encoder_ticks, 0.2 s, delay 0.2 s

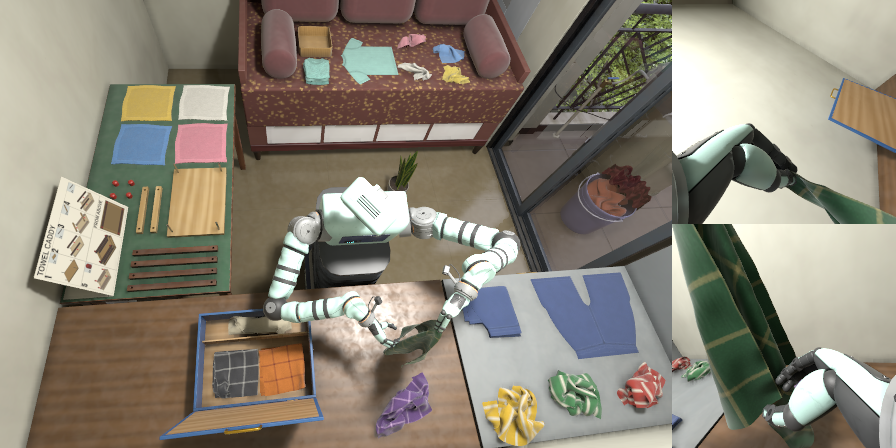R joints 73 40 -46 122 59 -72 132, 498 70 244, 0 85 -53, 100 0 0, 29, tips 13 19 104, 18 60 105, 4 60 105. L joints 122 80 -60 103 112 -58 34, 536 119 531, 52 -31 -80, -54 60 -59, 0, tips 8 -33 105, 16 -40 105, 3 -40 106. Torso joints 165. Base. Camera 714 -291 1580, -44 13 -89, 10 99 9
2874,2508,1529,3439,2718,1223,3547,29,13,19,104,18,60,105,4,60,105,3436,2960,1368,3224,3317,1390,2431,0,8,-33,105,16,-40,105,3,-40,106,165,0,0,2048

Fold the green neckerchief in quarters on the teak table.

2874,2509,1529,3439,2718,1224,3547,29,13,18,104,18,60,105,4,60,105,3435,2960,1368,3224,3318,1390,2431,0,14,-51,98,16,-30,100,4,-33,102,165,0,0,2048
